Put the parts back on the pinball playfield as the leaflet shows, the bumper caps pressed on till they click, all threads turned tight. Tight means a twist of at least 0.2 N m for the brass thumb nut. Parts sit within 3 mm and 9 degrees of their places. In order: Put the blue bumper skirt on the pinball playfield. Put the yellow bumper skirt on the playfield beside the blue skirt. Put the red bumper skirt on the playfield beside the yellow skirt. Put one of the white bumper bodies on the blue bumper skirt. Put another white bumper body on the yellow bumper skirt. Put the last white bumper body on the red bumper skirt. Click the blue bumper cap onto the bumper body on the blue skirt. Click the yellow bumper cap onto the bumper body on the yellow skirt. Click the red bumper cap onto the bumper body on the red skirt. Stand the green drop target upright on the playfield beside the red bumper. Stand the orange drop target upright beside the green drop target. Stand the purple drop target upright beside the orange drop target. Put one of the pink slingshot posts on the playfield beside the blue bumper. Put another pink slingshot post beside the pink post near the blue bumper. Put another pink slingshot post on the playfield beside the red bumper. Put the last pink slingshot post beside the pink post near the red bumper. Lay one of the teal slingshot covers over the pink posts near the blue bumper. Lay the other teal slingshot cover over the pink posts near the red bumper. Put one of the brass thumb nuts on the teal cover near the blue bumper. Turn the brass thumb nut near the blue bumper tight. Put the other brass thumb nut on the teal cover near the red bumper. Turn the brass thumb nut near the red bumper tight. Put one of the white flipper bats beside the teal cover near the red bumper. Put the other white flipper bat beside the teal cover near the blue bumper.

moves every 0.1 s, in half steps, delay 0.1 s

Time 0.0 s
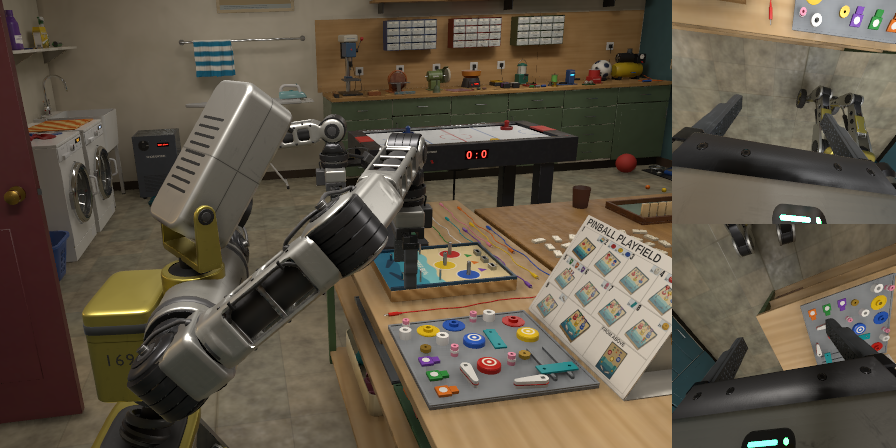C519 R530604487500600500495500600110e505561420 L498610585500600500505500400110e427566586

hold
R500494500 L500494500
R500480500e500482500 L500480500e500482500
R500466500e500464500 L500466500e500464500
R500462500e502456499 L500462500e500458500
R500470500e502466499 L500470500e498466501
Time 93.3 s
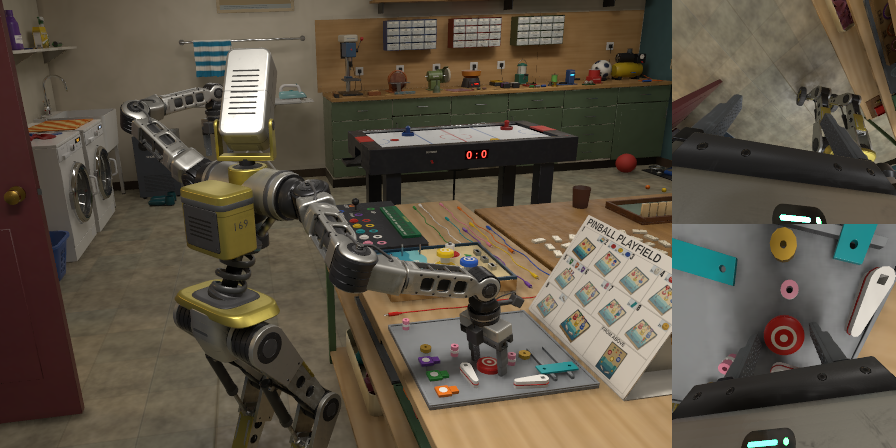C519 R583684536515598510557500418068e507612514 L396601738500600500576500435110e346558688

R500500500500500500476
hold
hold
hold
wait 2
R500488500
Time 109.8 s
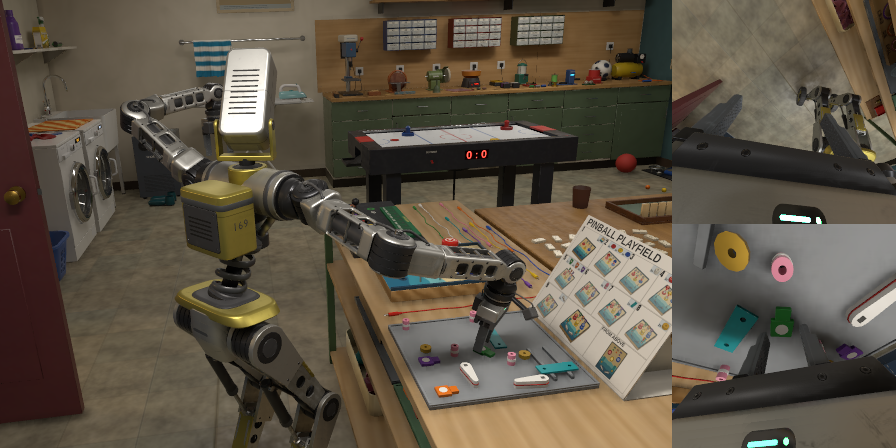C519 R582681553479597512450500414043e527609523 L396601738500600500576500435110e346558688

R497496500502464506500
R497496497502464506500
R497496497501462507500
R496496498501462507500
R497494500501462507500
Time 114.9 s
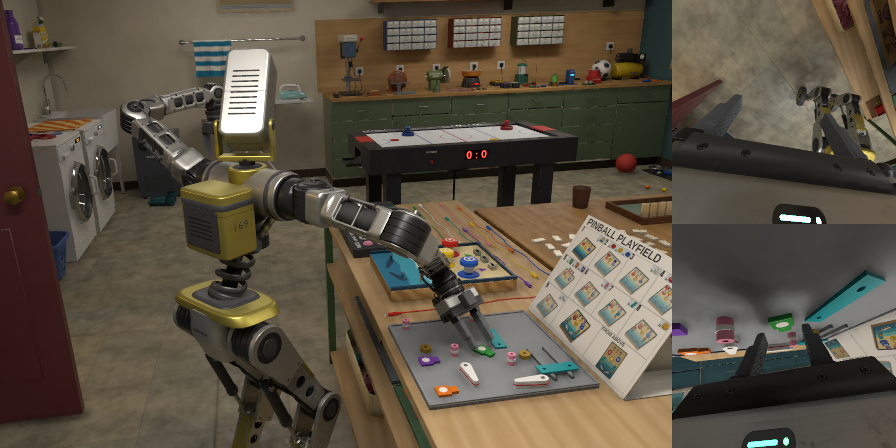C519 R584681552545571445577500564049e536600529 L396601738500600500576500435110e346558688

R500508503
hold
R500500500
R500500497500500500474
hold
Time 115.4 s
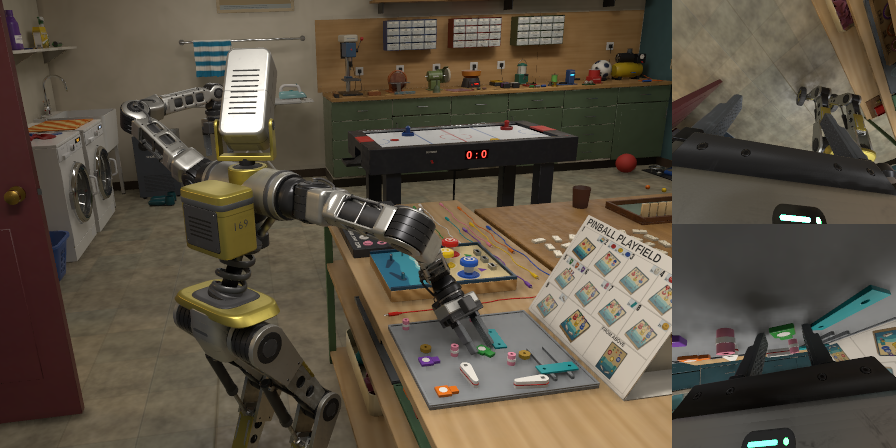C519 R584683553545571445577500564049e537600530 L397601738500600500576500435110e346558688

R500500500
hold
hold
hold
R500488500502502499490
R501476504505504496500
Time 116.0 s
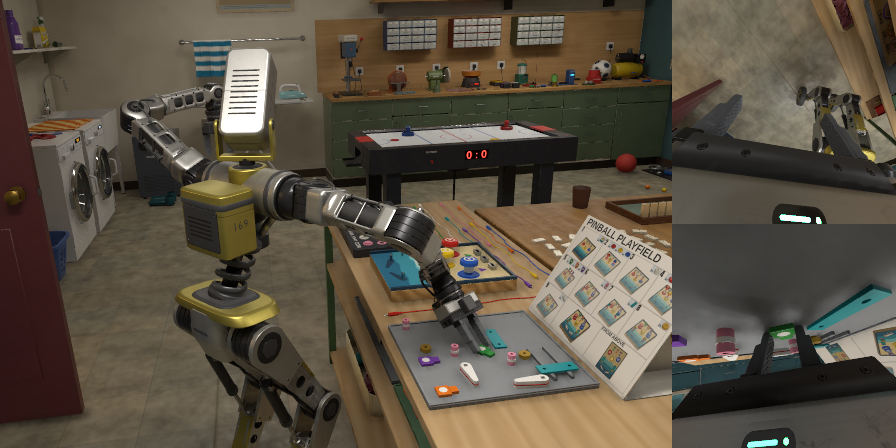C519 R584683553545571445577500564031e537600530 L397601738500600500576500435110e346558688

R504466523511508491500
R508462543517512486500
R514468562523516480500
R516476574524520479500
R515480579524520479500
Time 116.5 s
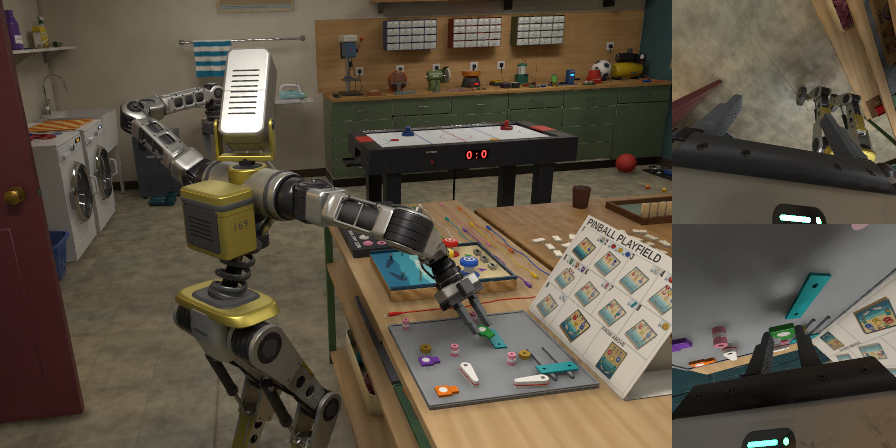C519 R586674563548573451582481553031e537600530 L396601738500600500576500435110e346558688

R515482579526520481500
R515482579527518479500
R517482581528520481500
R517482581527520482500
R515482579527520482500
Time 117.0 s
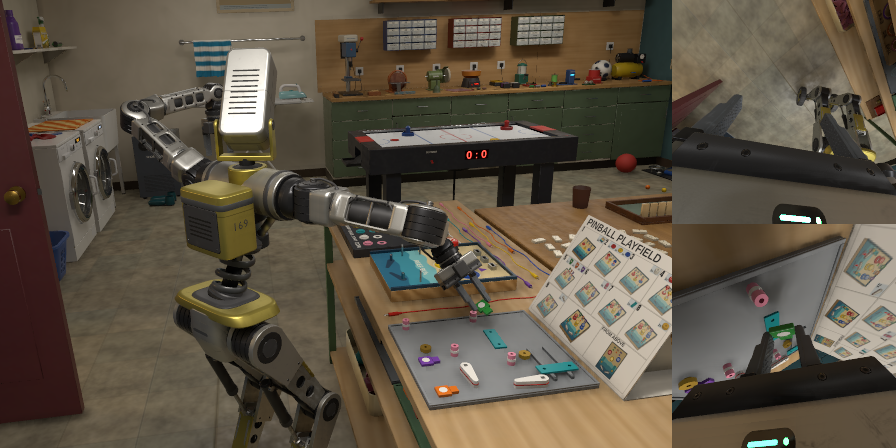C519 R590669585553574460585455529031e546600541 L396601738500600500576500435110e346558688

R515482579528518484500
R514482580529518485500
R515480579529520485500
R515480579529520485500e524494556
R515482579529520485500
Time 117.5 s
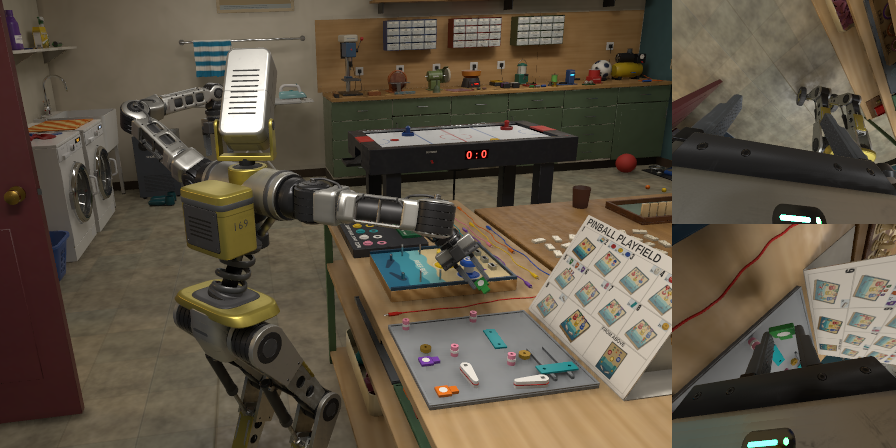C519 R594664606558576469579439499031e553601554 L397601738500600500576500435110e346558688

R515480579529520485500
R514482578529520488500
R515482579531520490500
R514482580531520490500
R514480580531520490500
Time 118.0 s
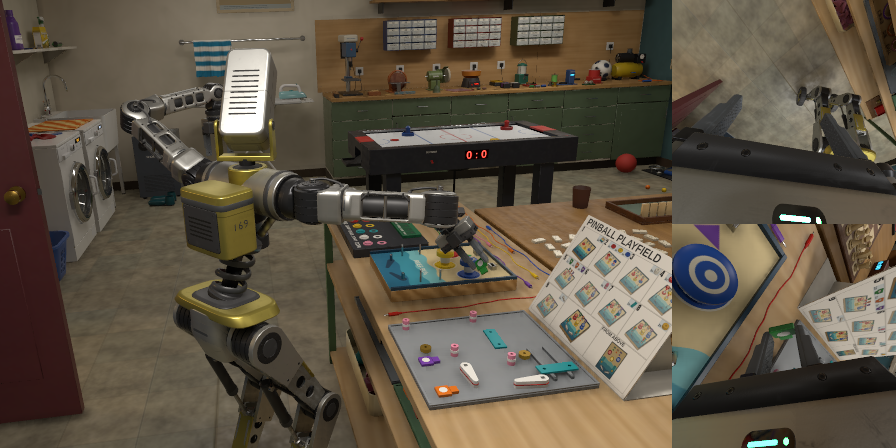C519 R598659628562576479568435466031e558600569 L397601738500600500576500435110e347558688

R515480579531520490500
R515480579532520491500
R515482579532520491500
R515480579530518492500e500494558
R514480580532518494500e497496558
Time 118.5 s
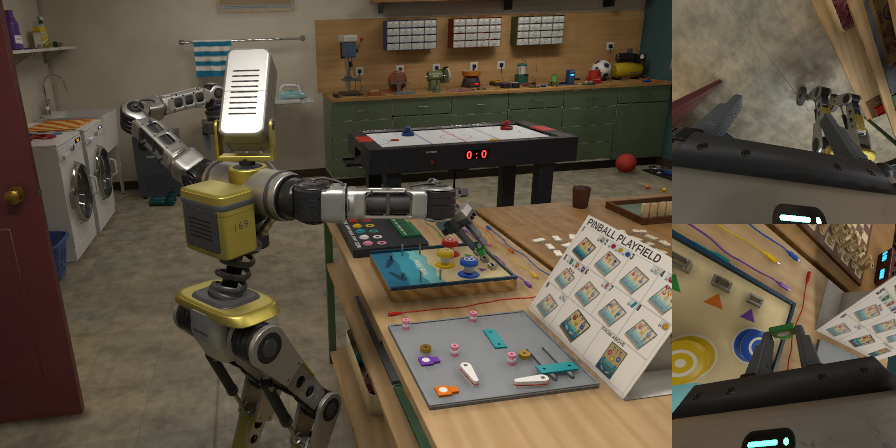C519 R602654650565575488553444436031e559601584 L397601738500600500576500435110e347558688

R514480580532520494500
R515484579532520494500
R515484579532520494500
R514490580533518495500
R514502580534518497500
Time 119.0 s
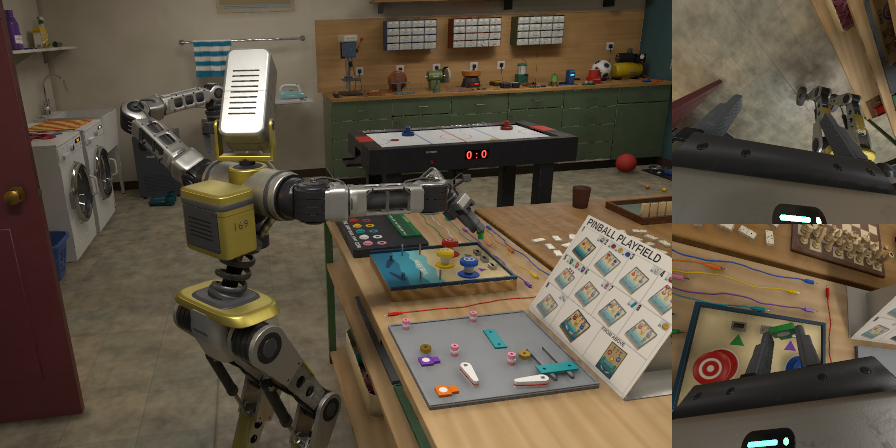C519 R606649672567574498537464414031e557602600 L397601738500600500576500435110e346558688

R513524573534518497500
R511542562533518498500
R508556543530518498500
R505558525527516498500
R502546511520510499500
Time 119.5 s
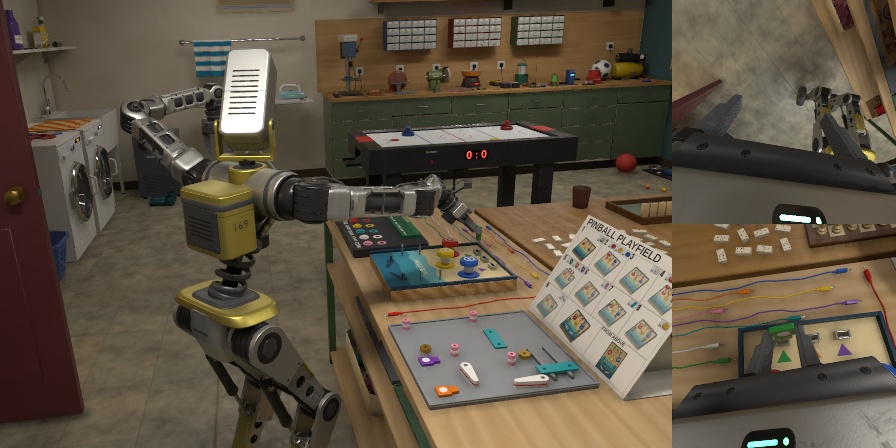C519 R609659688569572508520492402031e552608615 L396601738500600500576500435110e346558688

R501528504513506500500
R500514500
R500504500501502502500
hold
hold
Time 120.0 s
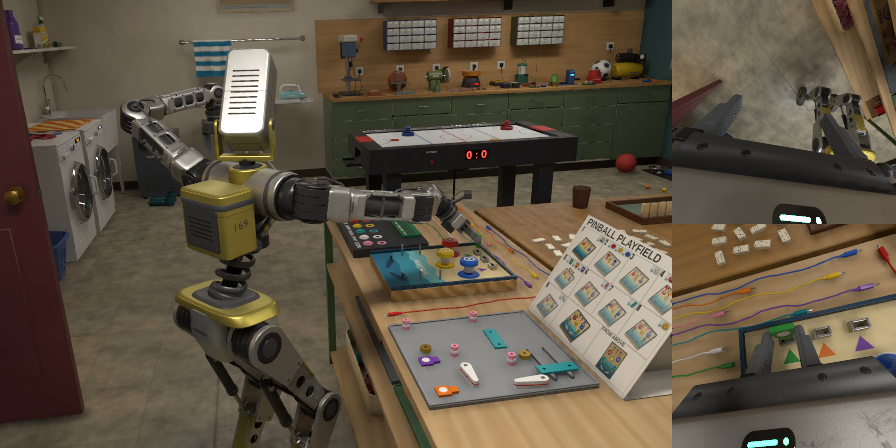C519 R610664689570571511515500401031e551612615 L396601738500600500576500435110e346558688

hold
R498508501
R498516501502500499500
R497518500
R500516500
R500516500
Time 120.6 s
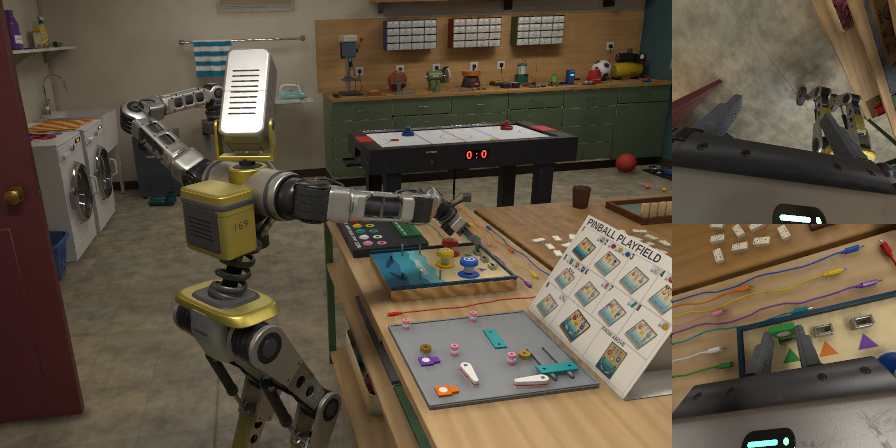C519 R609667689570571511515500401031e550614615 L397601738500600500576500435110e346558688

R500516500
R500514500
R500512500
R500508500
hold
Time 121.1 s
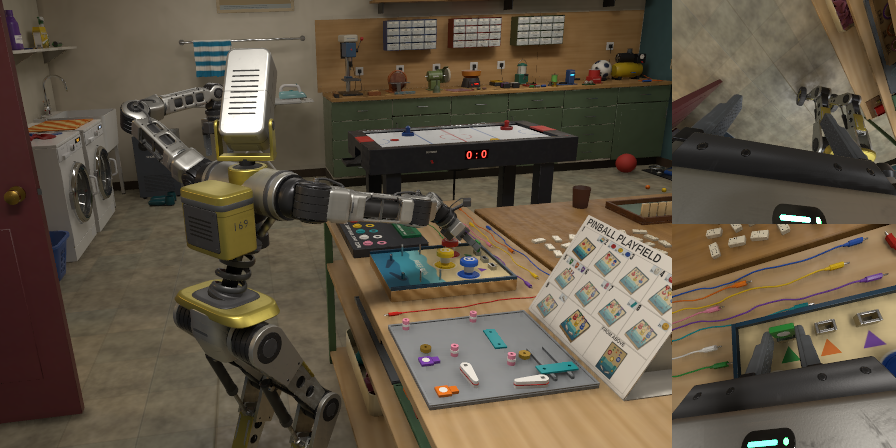C519 R609671689570571511515500401031e550615616 L396601738500600500576500435110e346558688

hold
R500502500500500500512
hold
hold
hold
